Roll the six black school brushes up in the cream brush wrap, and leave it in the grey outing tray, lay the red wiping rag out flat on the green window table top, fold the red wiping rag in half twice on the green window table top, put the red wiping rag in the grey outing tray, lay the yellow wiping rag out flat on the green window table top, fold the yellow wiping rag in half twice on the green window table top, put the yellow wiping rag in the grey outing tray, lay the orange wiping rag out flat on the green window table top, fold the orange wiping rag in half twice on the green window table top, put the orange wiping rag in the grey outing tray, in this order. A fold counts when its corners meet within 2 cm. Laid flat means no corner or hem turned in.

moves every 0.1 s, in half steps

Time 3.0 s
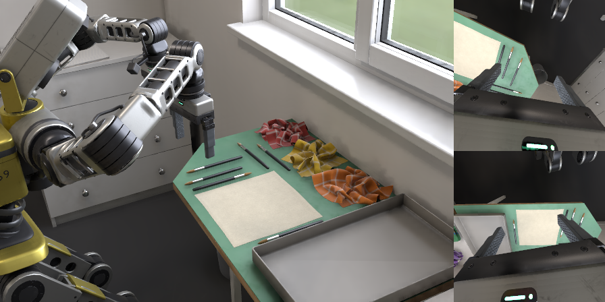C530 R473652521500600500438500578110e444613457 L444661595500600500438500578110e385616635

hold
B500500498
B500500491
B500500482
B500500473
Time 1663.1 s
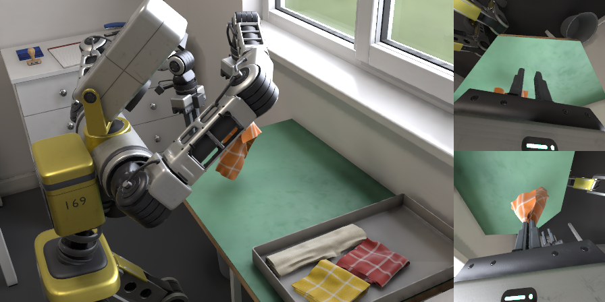C530 R500650578492598516419503441002e506608498 L464689608511599492548501588022e391634640

hold
hold
hold
hold
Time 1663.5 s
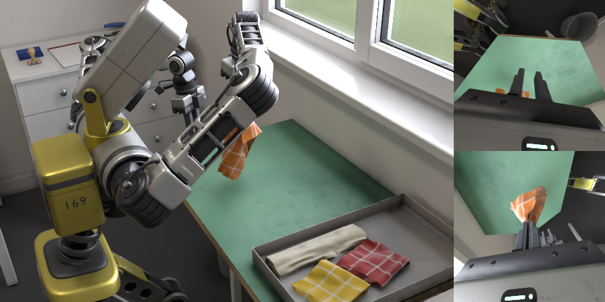C530 R500650578492598516419503441002e506608498 L464689608511599492548501588022e391634640

hold
hold
hold
hold
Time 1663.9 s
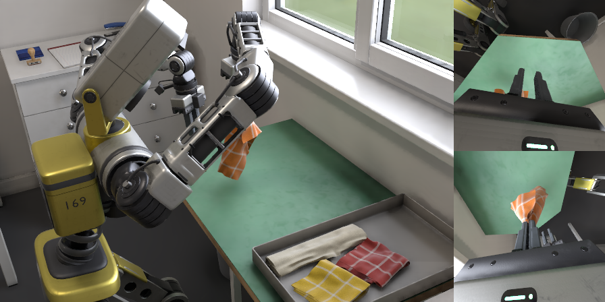C530 R500650578492598516419503441002e506608498 L464689608511599492548501588022e391634640

hold
hold
hold
hold
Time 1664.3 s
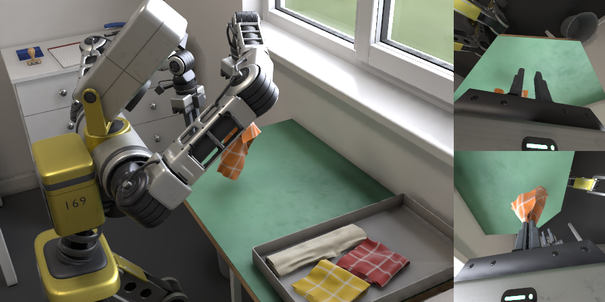C530 R500650578492598516419503441002e506608498 L464689608511599492548501588022e391634640

hold
hold
hold
hold
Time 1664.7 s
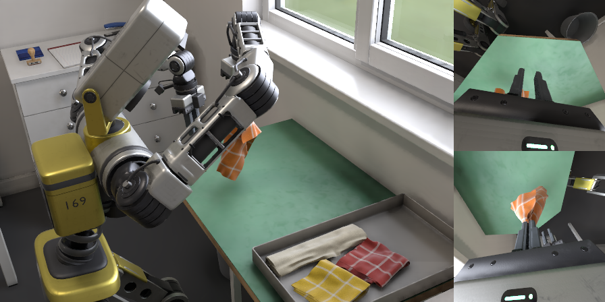C530 R500650578492598516419503441002e506608498 L464689608511599492548501588022e391634640

hold
hold
hold
hold
hold
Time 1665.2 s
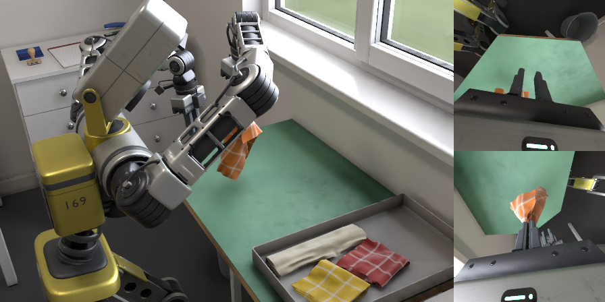C530 R500650578492598516419503441002e506608498 L464689608511599492548501588022e391634640

hold
hold
hold
hold
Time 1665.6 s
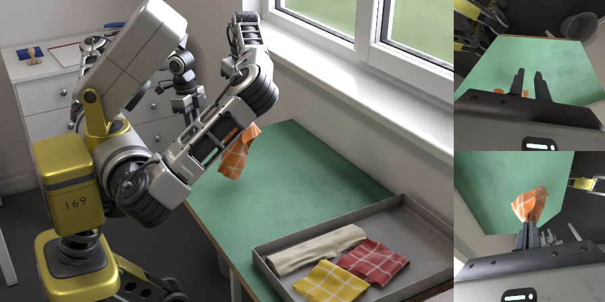C530 R500650578492598516419503441002e506608498 L464689608511599492548501588022e391634640

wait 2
R501510498498500499500
R501520498496500499500
R503524497494500498500
R504524493
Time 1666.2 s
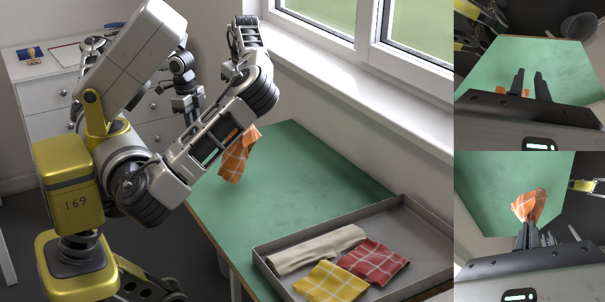C530 R500654578493599513420502441002e507609499 L464689608511599492548501588022e391634640

R505522487496502499500
R508520482496504499500
R510520476496504499500
R512520470498504499500
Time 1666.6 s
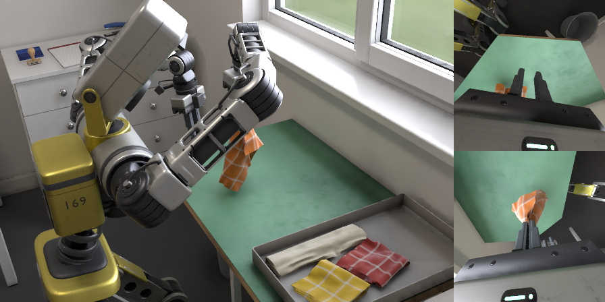C530 R502658574494599511418502442002e509610496 L464689608511599492548501588022e391634640

R514520465498506499500
R514522465496506499500
R514522465494504498500
R514524465494504498500
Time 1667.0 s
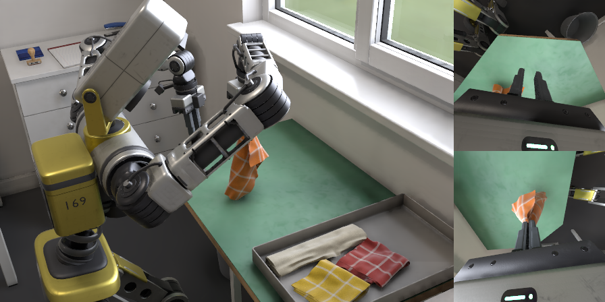C530 R505663567495600509416501445002e512610490 L464689608511599492548501588022e391634640

R514524465494504498500
R514524465495504496500e505496474
R515524463495506496500
R515524461494506498500
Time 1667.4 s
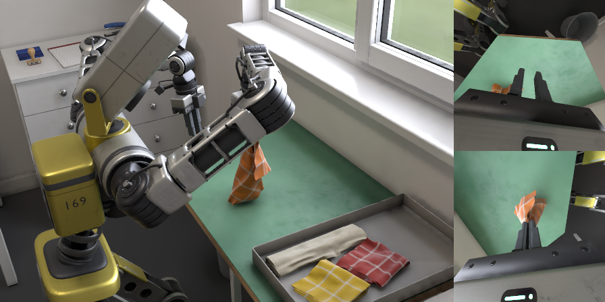C530 R508668559498600505415501448002e513610484 L464689608511599492548501588022e391634640

R518526460494504498500
R516528459494504498500
R517528457494506498500
R516526459494504498500
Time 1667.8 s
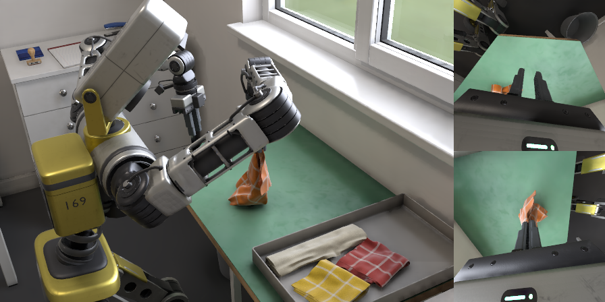C530 R512674550499600501413500451002e515611478 L464689608511599492548501588022e391634640

R511516474496502499500
R503506491
hold
hold
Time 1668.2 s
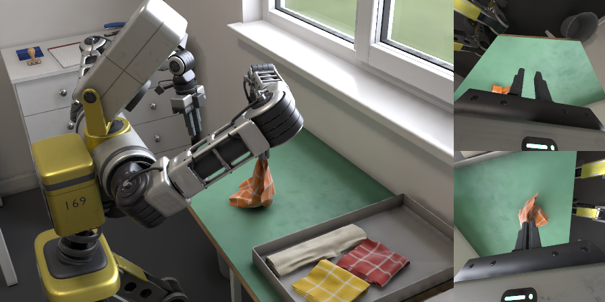C530 R513676547500600500412500452002e516612476 L464689608511599492548501588022e391634640

hold
hold
hold
hold
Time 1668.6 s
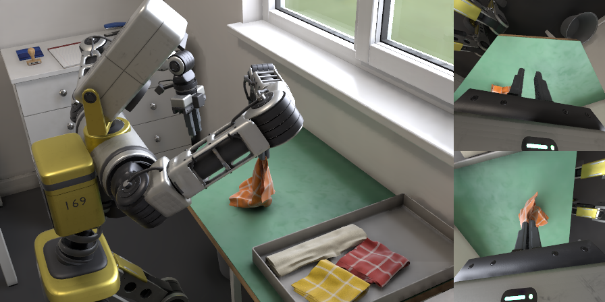C530 R513676547500600500412500452002e516612476 L464689608511599492548501588022e391634640

hold
hold
hold
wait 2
R503502499
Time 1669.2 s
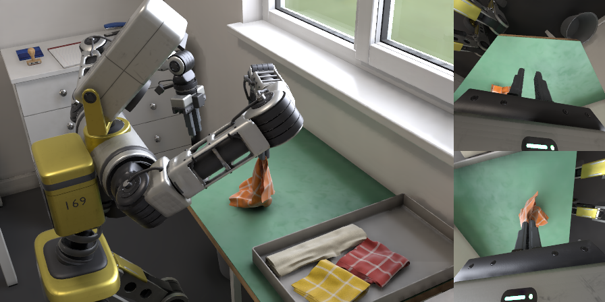C530 R513676547500600500412500452002e516612476 L464689608511599492548501588022e391634640

R511510493
R520520486500498500500
R524526481500496500500
R524528479500496500500
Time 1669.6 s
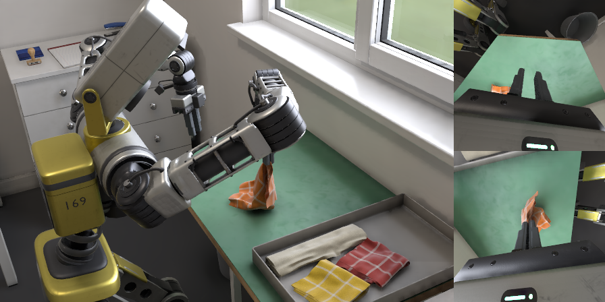C530 R517680544500600500413500451002e517614473 L464689608511599492548501588022e391634640

R522528480
R521528482501496498500
R520528484
R520530484500496500500
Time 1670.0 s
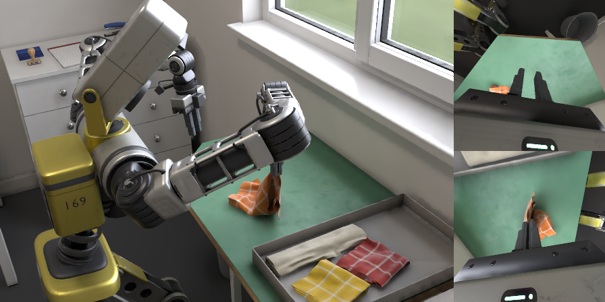C530 R521686540501600500414500448002e519617470 L464689608511599492548501588022e391634640

R520532484500496500500
R520534484500496500500
R518534483500494500500
R518534485500494500500
